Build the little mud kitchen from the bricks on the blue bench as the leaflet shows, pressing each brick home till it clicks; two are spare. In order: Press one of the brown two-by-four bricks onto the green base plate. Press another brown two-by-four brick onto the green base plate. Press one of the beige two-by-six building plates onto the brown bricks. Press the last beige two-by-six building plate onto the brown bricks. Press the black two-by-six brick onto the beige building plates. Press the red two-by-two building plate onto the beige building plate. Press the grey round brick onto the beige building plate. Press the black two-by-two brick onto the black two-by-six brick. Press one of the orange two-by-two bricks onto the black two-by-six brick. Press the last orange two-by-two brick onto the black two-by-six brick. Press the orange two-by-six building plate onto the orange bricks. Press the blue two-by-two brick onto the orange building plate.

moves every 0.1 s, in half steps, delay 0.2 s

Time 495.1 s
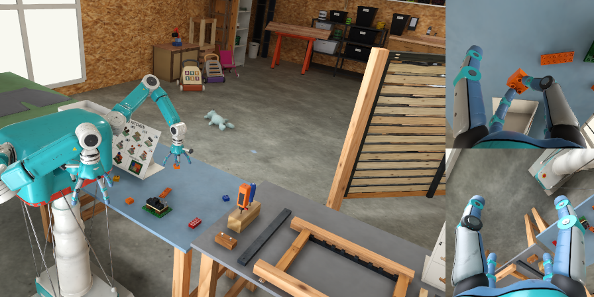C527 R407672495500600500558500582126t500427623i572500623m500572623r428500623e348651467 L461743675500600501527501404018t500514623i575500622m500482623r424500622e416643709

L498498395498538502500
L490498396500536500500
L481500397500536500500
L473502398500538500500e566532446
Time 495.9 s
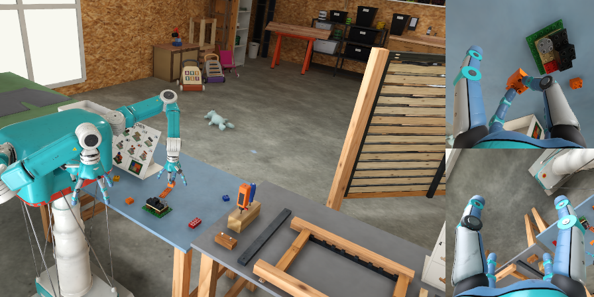C527 R407672495500600500558500582126t500427623i572500623m500572623r428500623e348651467 L458744629499600501470500405018t500514623i575500622m500482623r424500622e444658692

L462512434498528500500
L472518454500520500500
L483524474500510500500
L491522489
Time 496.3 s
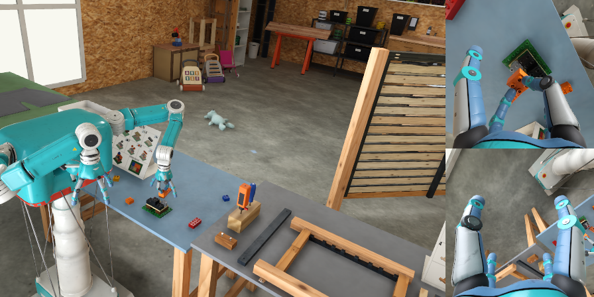C527 R407672495500600500558500582126t500427623i572500623m500572623r428500623e348651467 L450747611500600500448500415018t500514623i575500622m500482623r424500622e455665677

L496510497
L500500500500500500500
hold
hold
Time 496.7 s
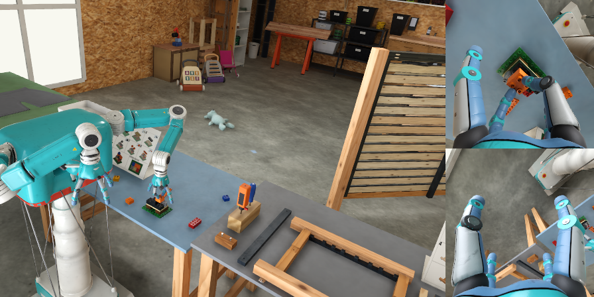C527 R407672495500600500558500582126t500427623i572500623m500572623r428500623e348651467 L448751607499600501444500417018t500514623i575500622m500482623r424500622e458669673

L498504502498502498500e500496498
L498512502497502496500
L498516502495502493500
L498518502495500493500
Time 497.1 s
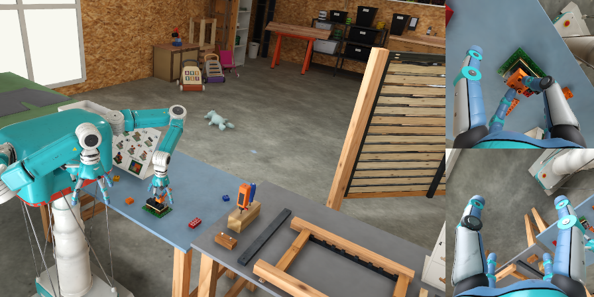C527 R407672495500600500558500582126t500427623i572500623m500572623r428500623e348651467 L448752607500600500444500417018t500514623i575500622m500482623r424500622e458669672

L498514502
L496512503
L497510504
L498506502
